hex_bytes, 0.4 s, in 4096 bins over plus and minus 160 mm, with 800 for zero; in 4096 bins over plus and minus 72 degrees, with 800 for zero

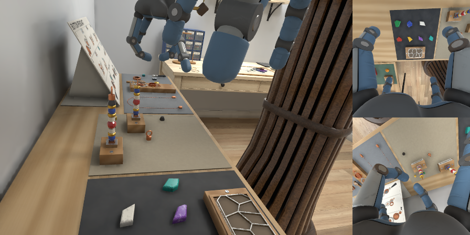R -44 121 625, -1 100 -1, -83 -1 -55, 24, tips 0 -22 162, 146 0 157, 0 22 163, -146 0 158. L 90 27 222, -12 99 -3, -83 -8 55, 195, tips 0 110 179, 110 0 179, 0 -110 179, -110 0 179. Camera 319, 5 42 91, 99 -12 0

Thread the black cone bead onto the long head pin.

7C3600AB480C7FE645DFD8008008008008008008008008008008008007FF7FC7FF800800800000800800800800800800800800800800800800
